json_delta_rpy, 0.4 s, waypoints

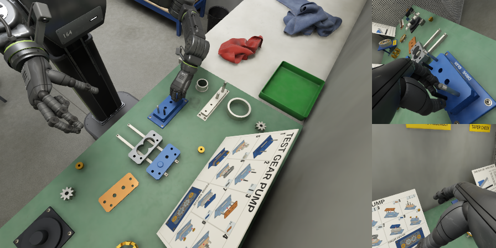R 541 -250 374, 69 33 -65, 57 -79 21, 81, tips 13 -11 103, 20 89 104, 5 90 105, -8 34 56, -18 33 50. L 527 64 64, 6 -3 -100, 1 100 -3, 16, tips 13 -25 105, 20 -53 106, 6 -54 106, -8 -34 54, -18 -33 49. Base. Camera 807 -302 690, -25 40 -88, 80 60 4

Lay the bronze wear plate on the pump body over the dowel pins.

{"right": {"position": {"x": 0.1, "y": 0.0, "z": -0.1}, "thumb": {"thumb_x": -0.1, "thumb_y": 0.3, "thumb_z": 0.1}, "index": {"index_x": 0.1, "index_y": 0.1, "index_z": 0.0}, "middle": {"middle_x": -0.4, "middle_y": 0.0, "middle_z": 0.0}, "ring": {"ring_x": 0.0, "ring_y": 0.0, "ring_z": -0.2}, "little": {"little_x": 0.2, "little_y": 0.0, "little_z": 0.0}}, "left": {"position": {"x": 0.6, "y": 0.3, "z": 11.9}, "rotation": {"roll": -0.4, "pitch": -0.2, "yaw": 0.0}, "thumb": {"thumb_x": 0.0, "thumb_y": 0.7, "thumb_z": -1.0}, "index": {"index_x": 0.0, "index_y": 0.3, "index_z": 0.0}, "middle": {"middle_x": 0.0, "middle_y": -0.1, "middle_z": -1.0}, "ring": {"ring_x": 0.0, "ring_y": 0.0, "ring_z": 1.2}, "little": {"little_x": 0.0, "little_y": 0.0, "little_z": 1.1}}, "base": {"forward": 0.1, "left": 0.0, "turn_left": 0.0}}
